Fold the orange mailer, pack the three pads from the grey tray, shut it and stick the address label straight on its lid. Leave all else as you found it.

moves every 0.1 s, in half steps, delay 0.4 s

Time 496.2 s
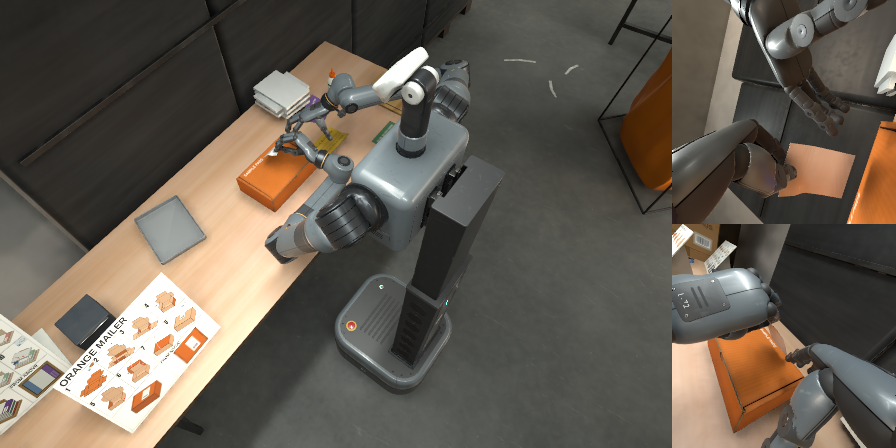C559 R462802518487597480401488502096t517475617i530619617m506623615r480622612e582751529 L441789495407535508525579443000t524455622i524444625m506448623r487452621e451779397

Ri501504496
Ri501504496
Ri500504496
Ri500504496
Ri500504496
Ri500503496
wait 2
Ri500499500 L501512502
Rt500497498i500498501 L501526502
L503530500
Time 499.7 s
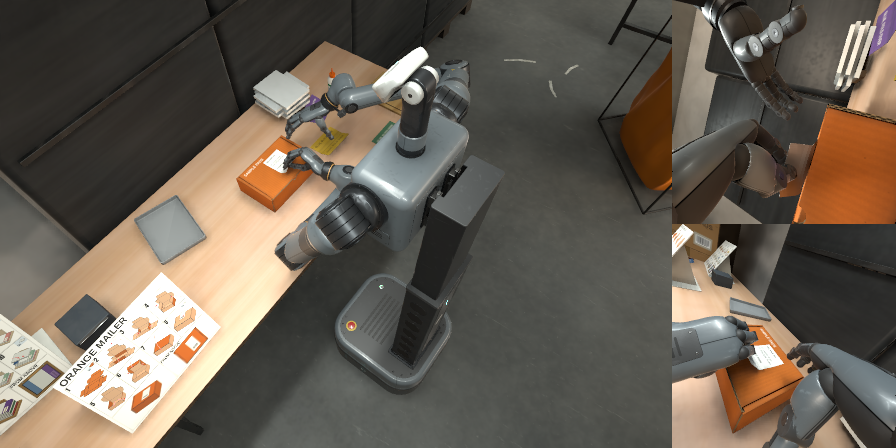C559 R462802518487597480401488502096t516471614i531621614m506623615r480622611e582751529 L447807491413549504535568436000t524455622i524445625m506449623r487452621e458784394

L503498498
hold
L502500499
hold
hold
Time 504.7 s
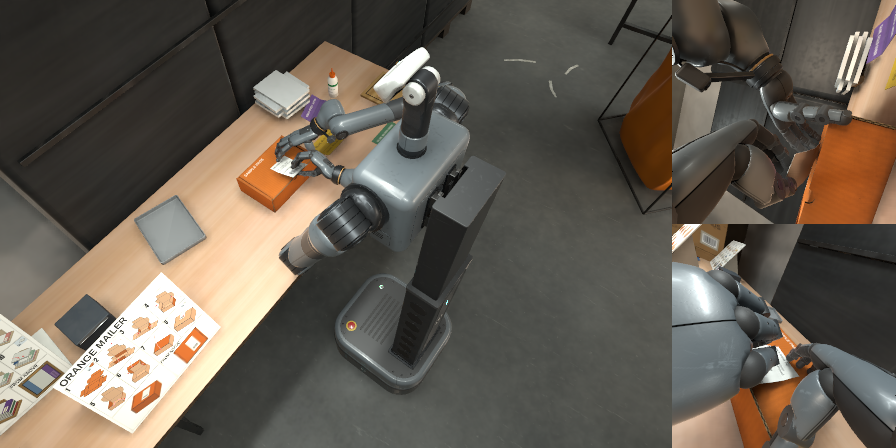C559 R452816504484597481401484499096t517473616i530619615m506621616r481621613e572766523 L455806486413549504535568436013t517468623i525438624m506439624r486438621e460785392

R503474508m500499500r500499500 L491500507
R507474515m500501499r500501499 L491500507
R509480521m500501498r500502499 L493500508
R509484521r500502499 L492500509
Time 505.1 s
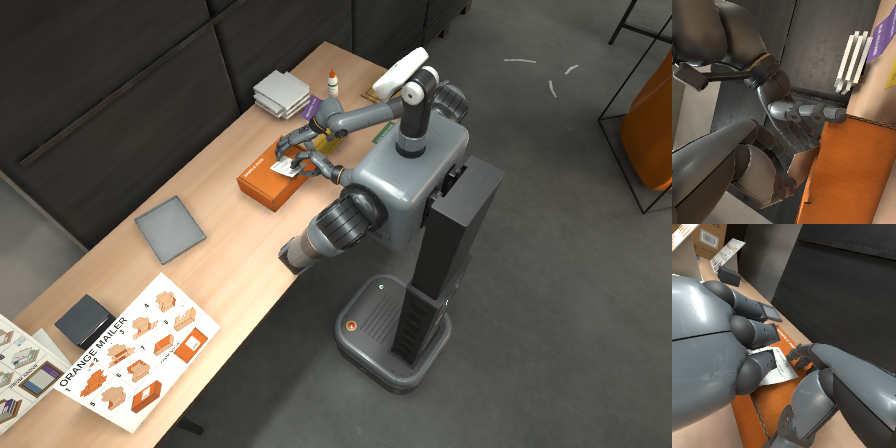C559 R452814504487597480401486499096t517473616i530619615m506619618r481618614e572766524 L455806486413549504535568436013t517468623i525438624m506439624r486438621e460786392

R506488518 L491500507
R503492510
hold
hold
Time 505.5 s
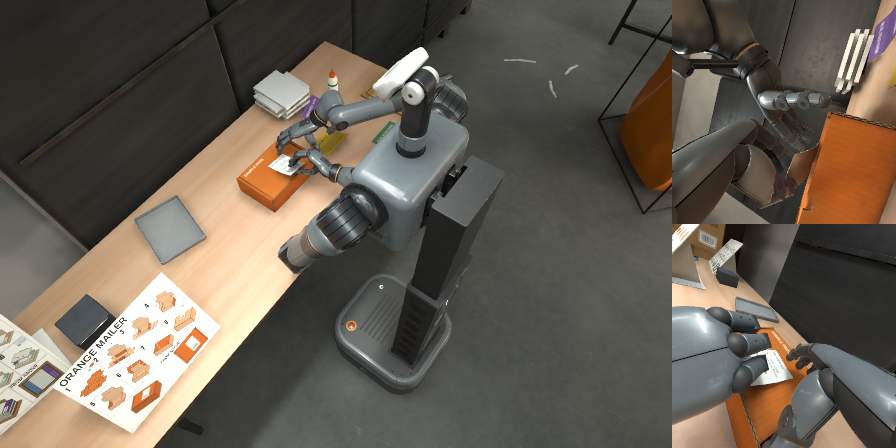C559 R453810507487597480401487500096t517473616i530619615m506620617r481619613e573762526 L453806488413549504535568436013t517468623i525438624m506439624r486438621e460785393

hold
hold
hold
R500502500 L503500498
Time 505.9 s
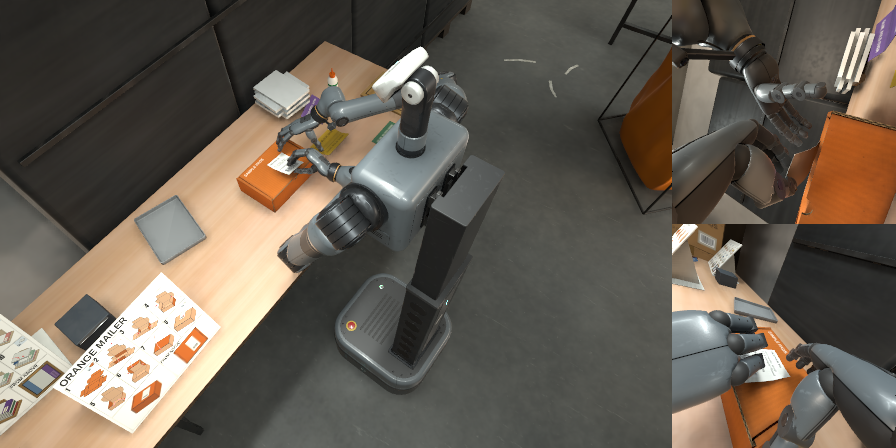C559 R454808510487597480401487500096t517473616i530619615m506620616r481620613e574760527 L452806489413549504535568436013t517468623i525438624m506439624r486438621e459785393

hold
R500502500
hold
hold
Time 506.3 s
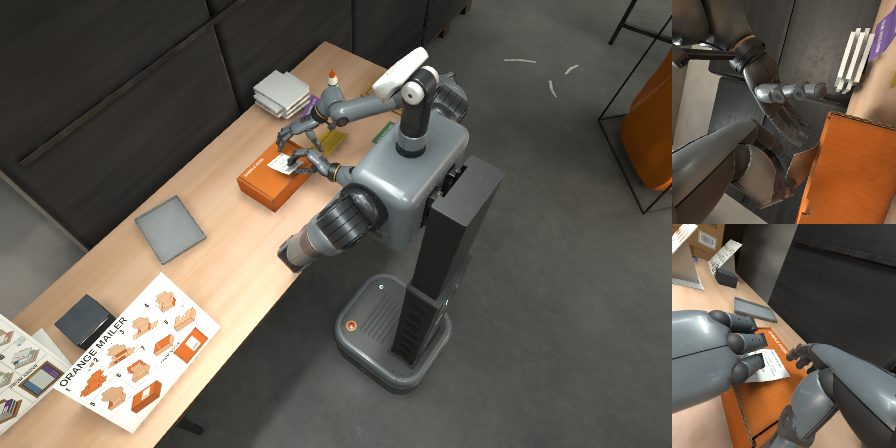C559 R454808510488597480401487500096t517473616i530619615m506620616r481620613e574760527 L452806489413549504535568436013t517468623i525438624m506439624r486438621e459785393

L494500505e492494506
L490500510
L488500514
L488500514
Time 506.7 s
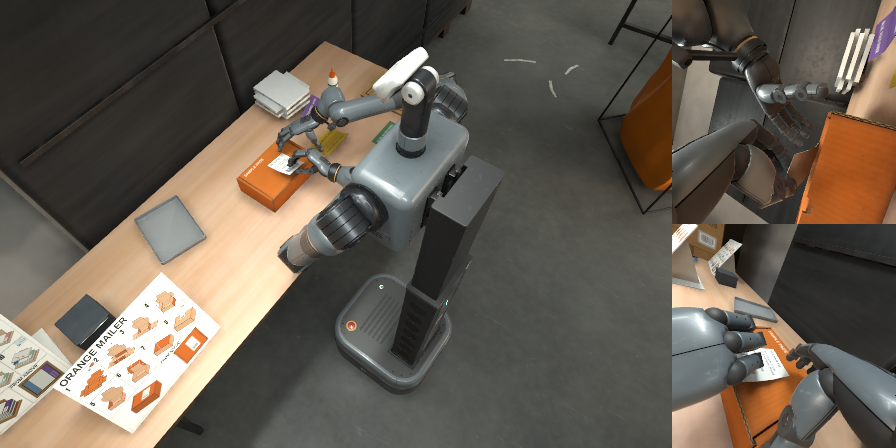C559 R454808510488597480401487500096t517473616i530619615m506620616r481620613e574760527 L452806488413549504535568436013t517468623i525438624m506439624r486438621e459785393

L488500514
L490500513
L490500513
L490500513
